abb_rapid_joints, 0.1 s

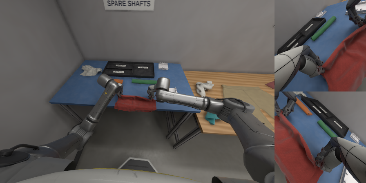R joints 52 40 -70 111 36 -71 65, 606 -62 34, -15 0 -99, 94 31 -14, 0, tips 17 38 133, 25 50 134, 7 51 136, -11 52 131. L joints 22 18 -18 111 21 -94 17, 607 192 35, -14 0 -99, -95 28 14, 0, tips 17 -43 134, 26 -53 136, 7 -53 136, -11 -51 131. Torso joints 833. Base. Head 5 48. Camera 135 7 629, 66 6 -75, 9 -100 0
T_ROB_R: MoveAbsJ [51.7,39.8,-70.0,110.6,36.0,-71.3,65.4], vmax, fine, tool0;
T_ROB_R: g_MoveTo 0.0;
T_ROB_R: Set_thumb [16.6,38.3,133.3];
T_ROB_R: Set_index [24.8,49.7,134.2];
T_ROB_R: Set_middle [6.7,51.5,135.9];
T_ROB_R: Set_ring [-11.1,51.6,131.5];
T_ROB_L: MoveAbsJ [22.0,17.6,-18.2,110.6,21.0,-94.0,16.5], vmax, fine, tool0;
T_ROB_L: g_MoveTo 0.0;
T_ROB_L: Set_thumb [17.3,-43.0,134.5];
T_ROB_L: Set_index [26.2,-53.4,135.5];
T_ROB_L: Set_middle [6.6,-53.2,136.0];
T_ROB_L: Set_ring [-11.1,-51.1,131.2];
Set_torso [832.6];
Set_base [0.0,0.0,0.0];
Set_head [5.0,48.0];

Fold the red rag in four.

T_ROB_R: MoveAbsJ [51.6,41.4,-70.6,115.5,32.9,-73.4,68.4], vmax, fine, tool0;
T_ROB_R: Set_thumb [21.2,74.9,114.7];
T_ROB_R: Set_index [17.9,29.7,122.8];
T_ROB_R: Set_middle [5.3,39.7,129.0];
T_ROB_R: Set_ring [-11.1,52.3,131.5];
T_ROB_L: MoveAbsJ [20.2,17.9,-18.0,115.6,19.9,-95.0,17.1], vmax, fine, tool0;
T_ROB_L: Set_thumb [22.6,-83.4,112.4];
T_ROB_L: Set_index [18.1,-29.8,123.3];
T_ROB_L: Set_middle [5.1,-39.1,127.8];
T_ROB_L: Set_ring [-11.1,-51.8,131.2];
Set_torso [833.5];
